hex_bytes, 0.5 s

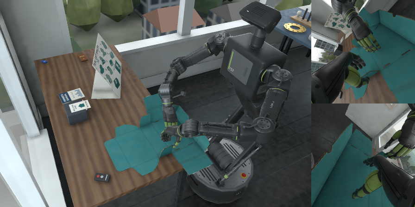R 125 1094 1027, -6 100 -2, 30 -1 -95, 96, tips 15 -12 123, 21 104 125, 4 106 126, -13 107 121, -28 104 102. L 117 1035 863, -17 98 -12, 50 -2 -86, 36, tips 15 -21 125, 21 -72 125, 4 -72 126, -12 -73 121, -28 -75 109. Base. Camera 1134, 2 66 75, 100 -3 0

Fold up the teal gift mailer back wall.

8257F09CF80080080000080080080080080080080080080080080080080080080080C7FC7F3800800800A17800800800800800800800800800800800800800800800800800800
